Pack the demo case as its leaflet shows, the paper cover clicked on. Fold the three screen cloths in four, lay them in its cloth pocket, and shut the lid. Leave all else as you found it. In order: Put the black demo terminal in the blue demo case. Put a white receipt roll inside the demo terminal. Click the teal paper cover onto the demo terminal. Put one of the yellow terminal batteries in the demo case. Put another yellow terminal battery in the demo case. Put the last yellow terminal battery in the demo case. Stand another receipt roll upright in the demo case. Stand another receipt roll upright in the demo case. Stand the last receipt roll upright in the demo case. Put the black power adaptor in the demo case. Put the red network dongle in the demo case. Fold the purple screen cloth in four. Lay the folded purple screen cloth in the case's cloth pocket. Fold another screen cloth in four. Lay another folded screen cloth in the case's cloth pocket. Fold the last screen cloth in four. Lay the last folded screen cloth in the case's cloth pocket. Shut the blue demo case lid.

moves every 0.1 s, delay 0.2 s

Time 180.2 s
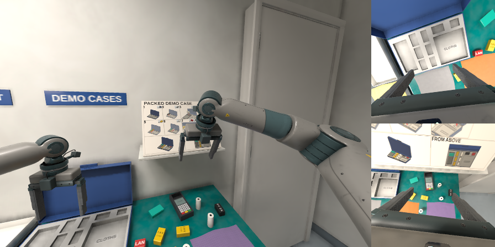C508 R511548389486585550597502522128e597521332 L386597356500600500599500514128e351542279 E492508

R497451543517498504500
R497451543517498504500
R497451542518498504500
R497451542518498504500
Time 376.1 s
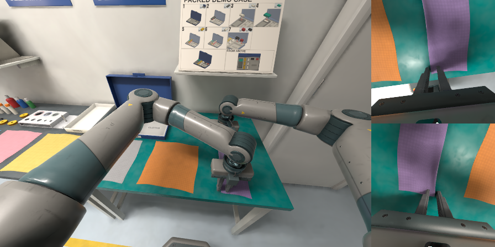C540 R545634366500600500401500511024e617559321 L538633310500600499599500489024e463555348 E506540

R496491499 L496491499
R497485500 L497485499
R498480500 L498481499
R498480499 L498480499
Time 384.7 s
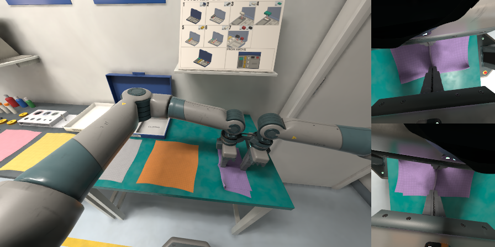C540 R567633333495600502518499598002e646559294 L545633337505600499482500402002e458555349 E506540

hold
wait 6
R500501499500500500510 L499501500500500500510
hold
hold
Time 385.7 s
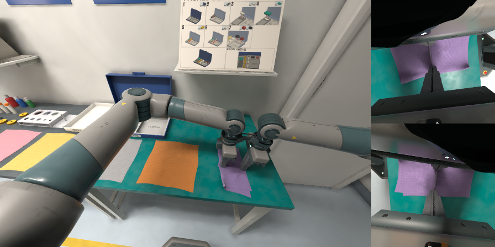C540 R567633333495600501518499598005e646559294 L545633337505600499482500402012e458555349 E506540

hold
R499501499500500500506 L498501499500500499506
hold
R499501499500500500507 L499501499500500500507
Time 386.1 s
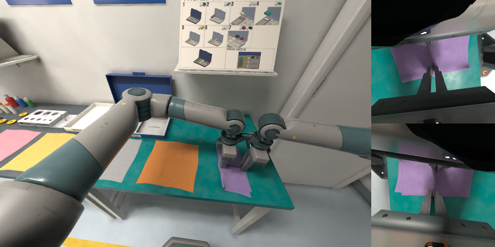C540 R567633333495600502518499598017e646559294 L545633337505600499482500402018e458555349 E506540

hold
R499501498499500500506 L499501499500500500506
hold
R499501498500500500506 L499501500500500500506
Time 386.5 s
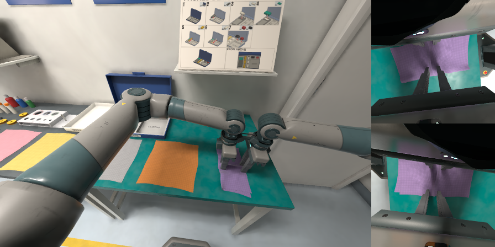C540 R567633334495600501518499598030e646559294 L545633337505600499482500402030e458555349 E506540

hold
R500501499500500500507 L499501499500500500507
hold
R499501499500500500504 L498501500500499500504
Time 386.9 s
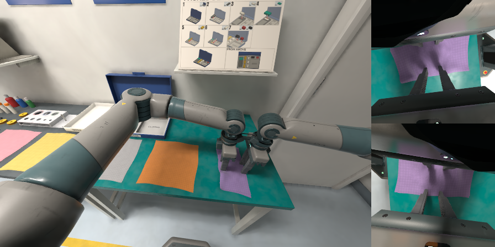C540 R567633334495600501518499598042e646559294 L545633337505600499482500402042e458555349 E506540

hold
R499501498
hold
hold
R499495498 L499495500
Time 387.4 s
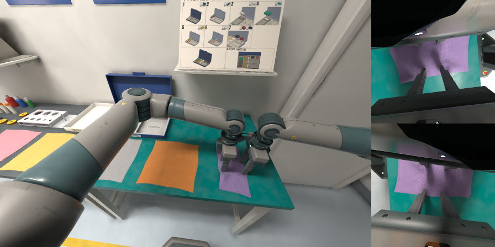C540 R567633334495600501518499598046e646559294 L545633337505600499483500401046e458555349 E506540

R500490498500500500497 L499490500500500500540
R505488498500499500500 L502488499500499500540
R509489498500498499500 L504490498501498501540
R512492498500498499500 L507492498501498502514
R513494498500498499500 L507493498501498502500
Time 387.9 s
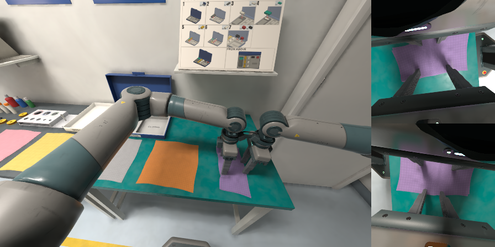C540 R569630333495600501517500599043e647558293 L546630337505600499484500401098e459553349 E506540

R513494498500497499500 L507494498500497502500
R513494498500497499500 L506494498500497502500
R513493498500497499500 L507494499500497502500
R513494498 L507494499
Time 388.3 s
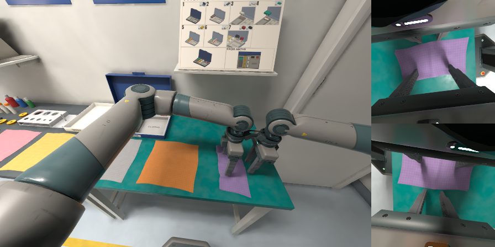C540 R574628332496600501513500599043e649556289 L548628337502600500487500401100e463551348 E506540

R508496498 L504496499501498501500
R503498499500499500500
L499499499500500500500
hold
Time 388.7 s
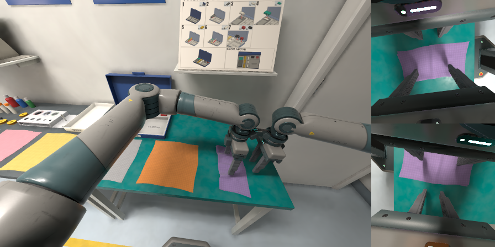C540 R577626332497600501512500599043e651556286 L550626337500600500490500401100e466550348 E506540

R499499499
hold
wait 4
L499509498
L499517498
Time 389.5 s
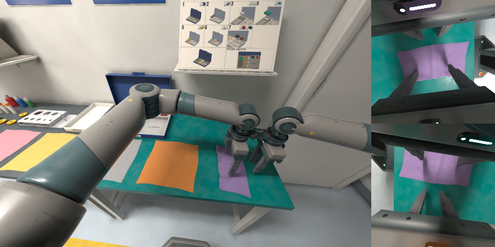C540 R578626332497600501511500599043e651556286 L550626337500600500489500401100e466550348 E506540

L499517498
L500510499
L500505499
L499504499
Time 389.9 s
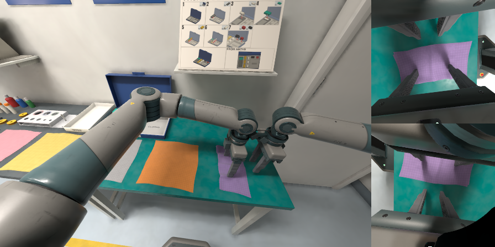C540 R577626332497600501511500599043e651556286 L550632336500600500489500401100e466554347 E506540

hold
hold
L497500500
L496500500
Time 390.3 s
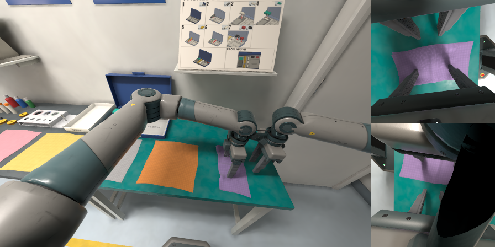C540 R577626332497600501511500599043e651556286 L550633337500600500489500401100e467554348 E506540

L495500500
L494500500
L494500500
L494500500
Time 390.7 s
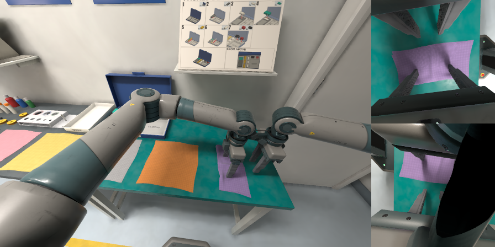C540 R577626332497600501511500599043e651556286 L549633337501600500489500401100e465555348 E506540

L494500500
L494500500
L494500500
L495500500500500501500
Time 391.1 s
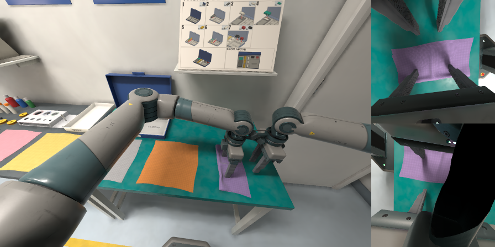C540 R577626332497600501511500599043e651556286 L548633337501600500489500401100e464555348 E506540

L496500500
hold
L498497499
L498495499
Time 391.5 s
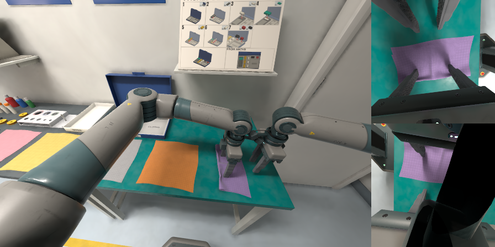C540 R577626332497600501511500599043e651556286 L547633337500600500489500401100e463554348 E506540

L498492499
L498491499500500500460
L495491499500500499460
L492493499500500498462
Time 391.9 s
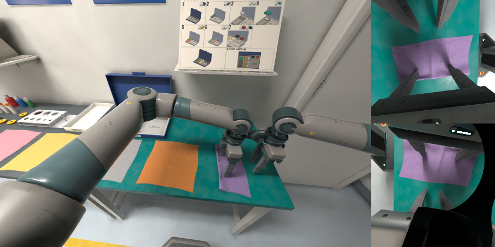C540 R578626332497600501511500599043e651556286 L546631337500600500489500401067e463553348 E506540

L489493499500500497500
L488493499500500497500
L488493498500500497500
L489494498500500497500
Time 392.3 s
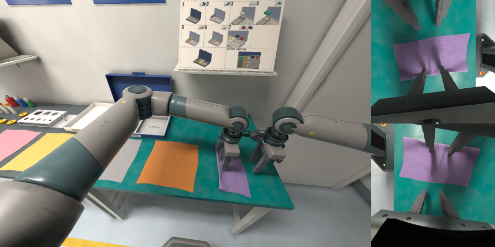C540 R578626332497600501511500599043e651556286 L543629337503600500489500401044e458552349 E506540

L492496499
hold
hold
hold
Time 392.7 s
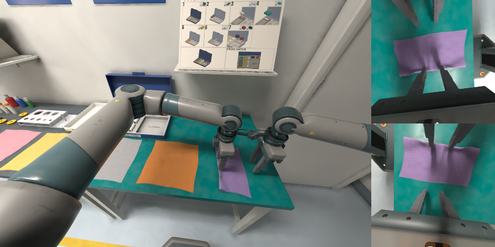C540 R578626332497600501511500599043e651556286 L540627337505600500489501401044e453552350 E506540

hold
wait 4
R489502500 L500501499
R480506501e489502517 L500503499499500500500
R472509502500500501500 L500505500
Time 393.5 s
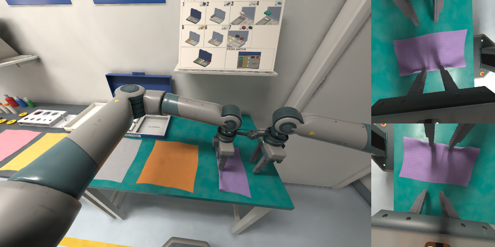C540 R577627332497600501511500599043e651556287 L540627337505600500489500401044e453552350 E506540

R473509503 L499506500
R481507502500500501500 L499506500
R490506500 L499505499
R495505499 L499504499
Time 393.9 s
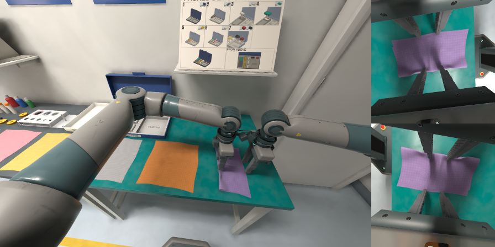C540 R568630333496600501511500599043e646558294 L541630337505600499489499401044e454554350 E506540

R497505499 L498504499
R498504500 L497504500
R499503500 L497506500
R499502500 L497507499
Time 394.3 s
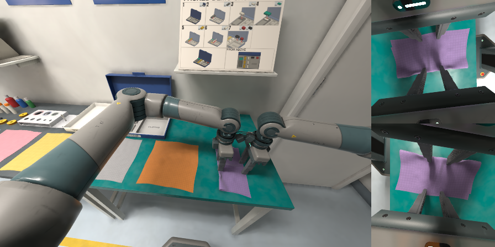C540 R567633333495600500511500599043e645559295 L540631337505600499489500401044e453555350 E506540

R499501499 L498507498
hold
L499501499
hold
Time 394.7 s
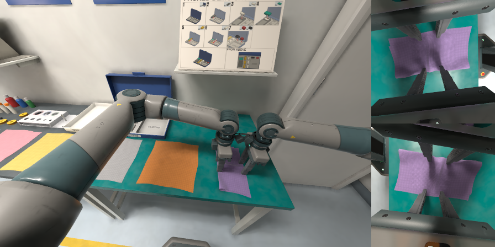C540 R567633334495600501511500599043e645560295 L540633337505600499489500401044e453556350 E506540

hold
hold
R500500499500500500494 L499500499500500500493
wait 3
R499500499500500500494 L499501499500500500494
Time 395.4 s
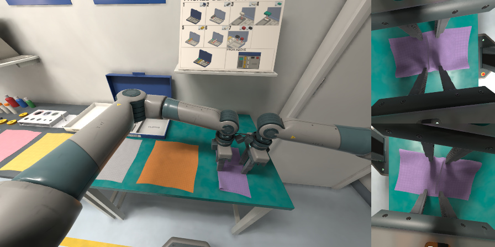C540 R567633333495600501511500599037e645560295 L540633337505600499489500401037e453556350 E506540

hold
hold
hold
R499500500500500500495 L499501499500500500494
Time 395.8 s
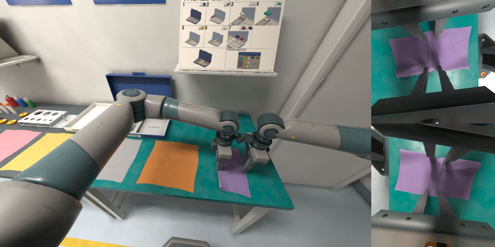C540 R567633333495600501511500599031e645560295 L540633337505600499489500401032e453556350 E506540

hold
hold
hold
R499500499500500500494 L499501499499499500494
hold
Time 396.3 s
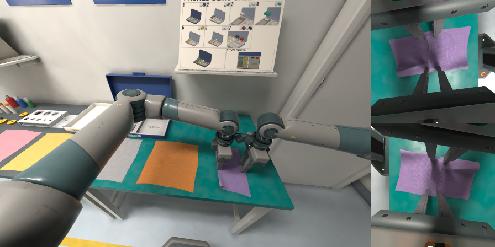C540 R567633334495600500511500599026e645560295 L540633337505600499489500401027e453556350 E506540

L499501499500500500500
hold
R500500499500500500494 L499501499500500500494
hold
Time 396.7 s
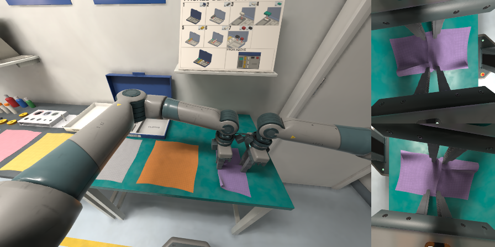C540 R567633333495600500511500599020e645560295 L540633337505600499489500401021e453556350 E506540

hold
hold
R499500500500500499493 L499501500500500500492
R499500500500500499493 L499501500500500500492
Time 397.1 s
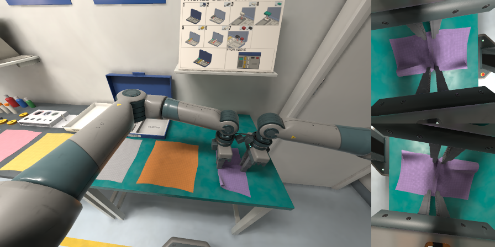C540 R567633333495600500511500599006e646560295 L540633337505600499490499401007e453556350 E506540

R499500500500500500495
hold
hold
hold
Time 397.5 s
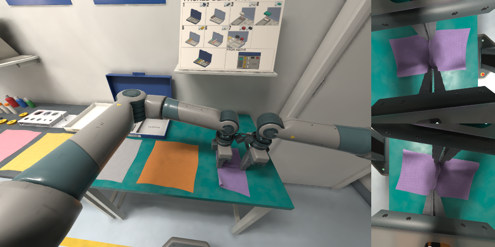C540 R567633334495600500511500599002e645560295 L540633337505600499489499401007e453556350 E506540

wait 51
R500497499 L499497500
R500493499 L499493500
R499490500 L499490500500500500495
R499487500 L499488499
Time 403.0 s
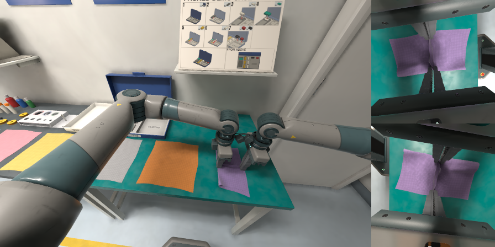C540 R567632333495600500511500599002e646559294 L540633337505600499490499401006e453556350 E506540

R498484499 L499485499
R499481499 L499482499e501486501
R499480499 L499479500
R499480499 L499479499
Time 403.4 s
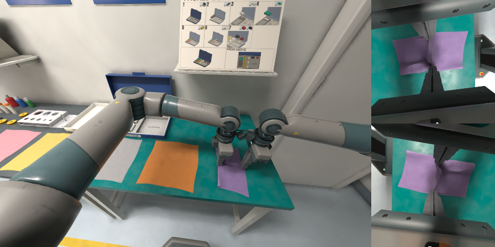C540 R567627333495600500511500599002e646557294 L540628337505600499489499401002e453553350 E506540

R499486499 L499486499
R499493499 L499493499
hold
hold
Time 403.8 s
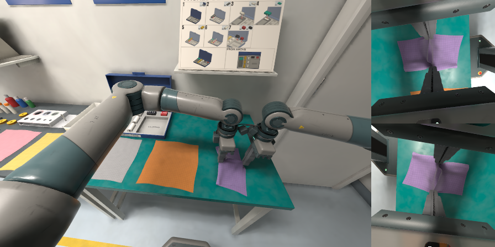C540 R567622333495600500511500599002e646554295 L540622337505600499489499401002e453548350 E506540

hold
hold
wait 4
R500503499500500500528e500498500
R500508499500500499540e501501500
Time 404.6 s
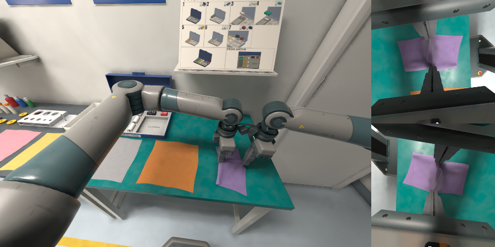C540 R567622333495600500511500599002e646554295 L540622337505600499489499401002e453548350 E506540

R502509499500500499527
R502509498500500498500
R503508498500500497500
R503508498500500497500
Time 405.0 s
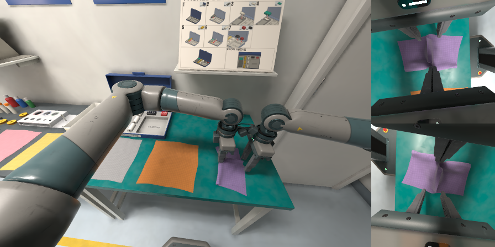C540 R568625333496600500511500599050e646555294 L540622337505600499489499401002e453549350 E506540

R501508498
R499509498500500498500
R498509499
R498509499500500498500
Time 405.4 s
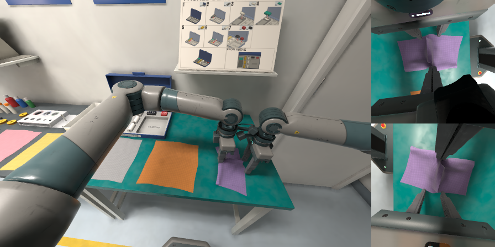C540 R569629333499600500511500599050e645556295 L540622337505600499489499401002e453549350 E506540

R499507500
R499505499
R499503499
R498503499
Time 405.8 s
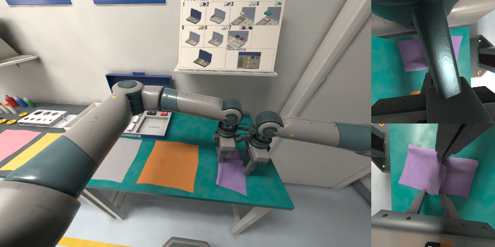C540 R569632333500600500511500599050e644558296 L540622337505600499489499401002e453548350 E506540

R498503499
R498503499
hold
hold
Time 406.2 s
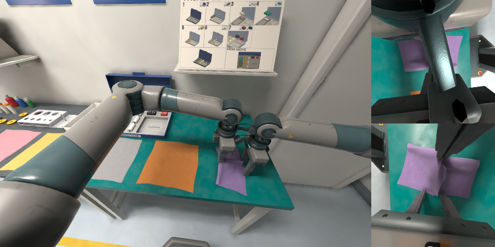C540 R568633333500600500511500599050e644559296 L540622337505600499489499401002e453549350 E506540

hold
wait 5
R499500499500500500493
hold
hold
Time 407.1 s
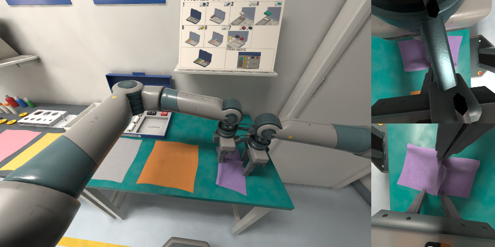C540 R568633333500600500511500599047e644559296 L540622337505600499489499401002e453549350 E506540

hold
R499500500500500500495
hold
hold
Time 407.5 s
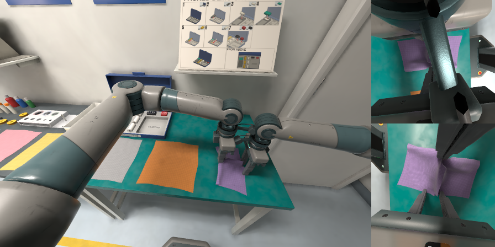C540 R568633333500600500511500599038e644559296 L540622337505600499489499401002e453549350 E506540

hold
R499500499500500500493
hold
hold
hold
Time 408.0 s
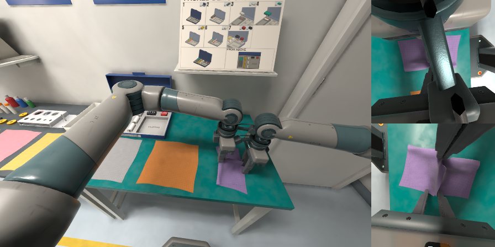C540 R568633333500600500511500599031e644559296 L540622337505600499489499401002e453549350 E506540

R499500499500500500495
hold
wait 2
R499500499500500500494
hold
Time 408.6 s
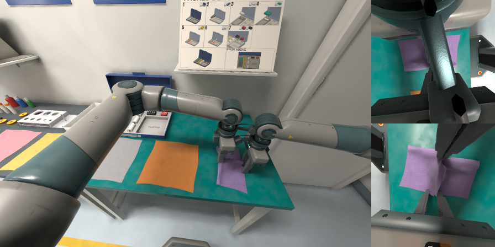C540 R568633333500600500511500599027e644559296 L540622337505600499489499401002e453549350 E506540

hold
hold
R500500499500500499494
hold
hold
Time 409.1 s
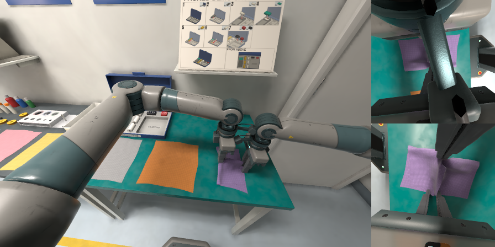C540 R568633333500600500511500599015e644559296 L540622337505600499489499401002e453549350 E506540

hold
R499500499500500500495
hold
hold
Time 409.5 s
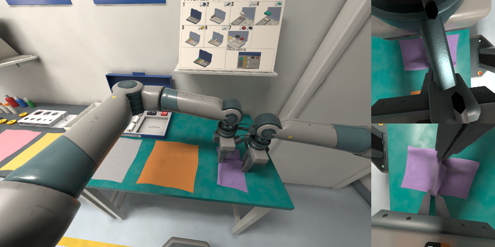C540 R568633333500600500511500599011e644559296 L540622337505600499489499401002e453549350 E506540

hold
R499500499500500500494
R499500499500500500494
hold
hold
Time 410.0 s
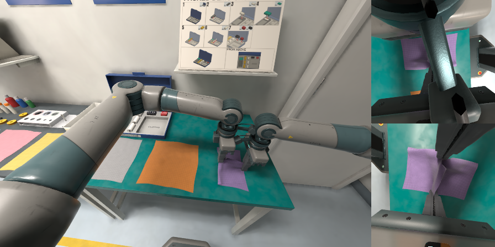C540 R568633333500600500511500599002e644559296 L540622337505600499489499401002e453549350 E506540

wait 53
R500497499
R500494499
R499492499
R499490499
R498488499 L499498499
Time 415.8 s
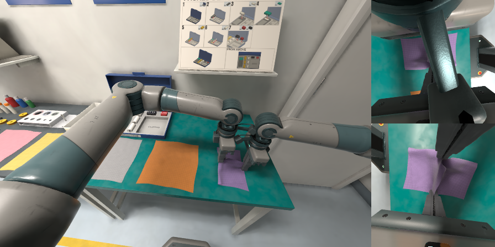C540 R568632333500600500511500599002e644558296 L540622337505600498489499401002e453549350 E506540

R499485500500500501500 L499497499
R498483500 L499496499
R499482500500500502500
R498482500 L499497500
